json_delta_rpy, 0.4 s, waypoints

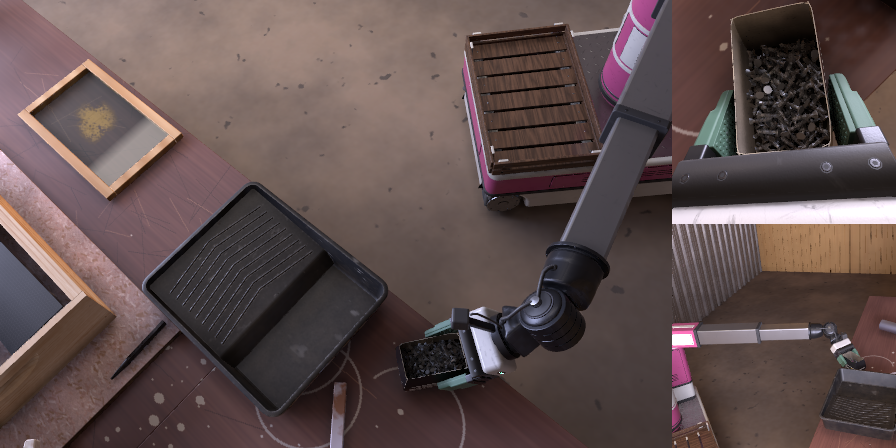R 677 935 26, 82 10 -57, 13 -99 0, 72. Camera 751 1163 953, 8 -46 -88, -99 4 -11

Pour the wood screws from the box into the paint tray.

{"arm": {"position": {"x": 0.8, "y": -0.3, "z": 9.7}, "rotation": {"roll": 0.1, "pitch": 0.1, "yaw": 0.0}, "grip": 0.70}}
